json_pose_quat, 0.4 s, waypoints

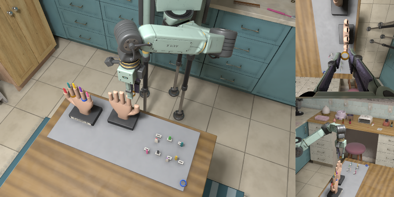R 638 -221 238, 2 0 -100, -92 39 -2, 22. Camera 1144 -201 919, -57 4 -82, 6 100 1
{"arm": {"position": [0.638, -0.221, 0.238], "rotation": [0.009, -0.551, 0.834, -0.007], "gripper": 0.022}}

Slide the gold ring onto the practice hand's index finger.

{"arm": {"position": [0.627, -0.236, 0.240], "rotation": [0.001, -0.551, 0.834, -0.001], "gripper": 0.014}}
